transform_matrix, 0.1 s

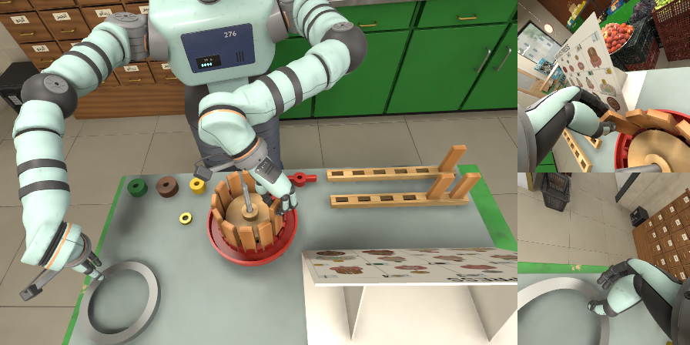R 612 -347 60, 24 17 -96, -78 -55 -29, 31, tips 13 17 105, 20 61 105, 6 61 105. L 600 61 179, 0 0 -100, -64 -77 0, 8, tips 13 -28 105, 20 -49 105, 6 -49 106. Base. Camera 892 25 686, -60 2 -80, 15 98 -8
right matrix: 0.574 -0.784 0.236 0.612 -0.819 -0.549 0.168 -0.347 -0.002 -0.290 -0.957 0.060; gripper: 0.031; thumb: 0.013 0.017 0.105; index: 0.020 0.061 0.105; middle: 0.006 0.061 0.105
left matrix: 0.769 -0.639 -0.001 0.600 -0.639 -0.769 0.000 0.061 -0.001 0.000 -1.000 0.179; gripper: 0.008; thumb: 0.013 -0.028 0.105; index: 0.020 -0.049 0.105; middle: 0.006 -0.049 0.106
base: 0.000 0.000 0.000

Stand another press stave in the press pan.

left matrix: 0.778 -0.629 -0.011 0.600 -0.629 -0.778 0.001 0.062 -0.009 0.007 -1.000 0.177; gripper: 0.000; thumb: 0.014 -0.035 0.103; index: 0.019 -0.045 0.104; middle: 0.005 -0.047 0.104
